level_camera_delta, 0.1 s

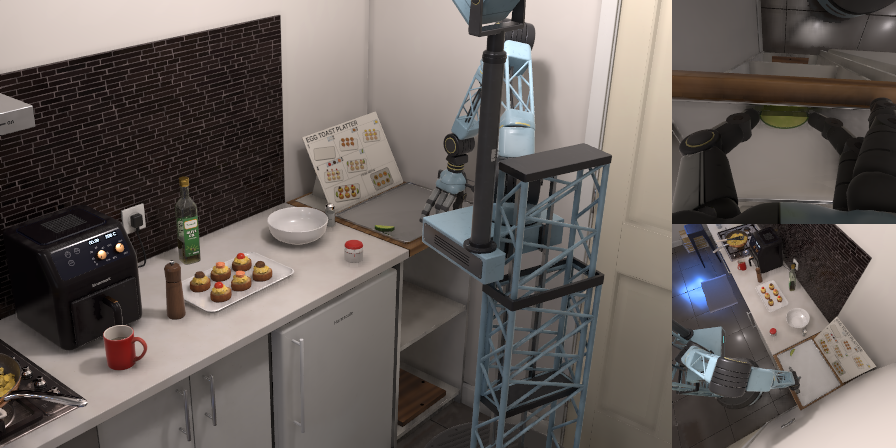R 408 1326 2963, -7 99 7, -68 1 -74, 66, tips 0 -46 176, 30 114 165, 0 43 178, -30 113 166. Camera 1354, 0 42 91, 100 0 0

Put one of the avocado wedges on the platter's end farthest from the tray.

R499494499500500500485t500503500i500498501m500496499r500498502
